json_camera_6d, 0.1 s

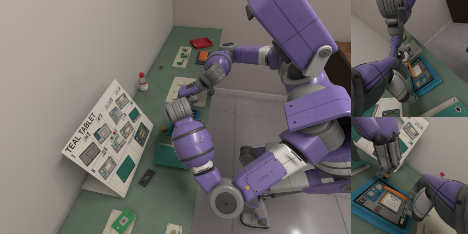R 48 -48 952, -2 68 73, -98 -17 13, 0, tips 18 36 107, 19 54 108, 6 44 68, -10 42 60. L 16 25 837, -15 62 77, -19 75 -63, 51, tips 15 -13 124, 21 -79 125, 4 -80 125, -12 -81 122. Base. Camera 714, -2 -69 -72
{"right": {"position": [0.048, -0.048, 0.952], "rotation": [-0.216, 0.708, -0.672, -0.976, -0.173, 0.131], "gripper": 0.000, "thumb": [0.018, 0.036, 0.107], "index": [0.019, 0.054, 0.108], "middle": [0.006, 0.044, 0.068], "ring": [-0.010, 0.042, 0.060]}, "left": {"position": [0.016, 0.025, 0.837], "rotation": [0.971, 0.239, -0.005, -0.188, 0.751, -0.633], "gripper": 0.051, "thumb": [0.015, -0.013, 0.124], "index": [0.021, -0.079, 0.125], "middle": [0.004, -0.080, 0.125], "ring": [-0.012, -0.081, 0.122]}, "base": [0.000, 0.000, 0.000]}

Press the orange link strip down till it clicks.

{"right": {"position": [0.048, -0.039, 0.962], "rotation": [-0.143, 0.716, -0.684, -0.989, -0.088, 0.115], "gripper": 0.000, "thumb": [0.018, 0.039, 0.106], "index": [0.019, 0.051, 0.106], "middle": [0.006, 0.044, 0.068], "ring": [-0.010, 0.041, 0.060]}, "left": {"position": [0.016, 0.025, 0.838], "rotation": [0.971, 0.239, -0.005, -0.188, 0.751, -0.633], "gripper": 0.052, "thumb": [0.014, -0.014, 0.124], "index": [0.021, -0.079, 0.125], "middle": [0.004, -0.079, 0.125], "ring": [-0.012, -0.081, 0.122]}, "base": [0.000, 0.000, 0.000]}
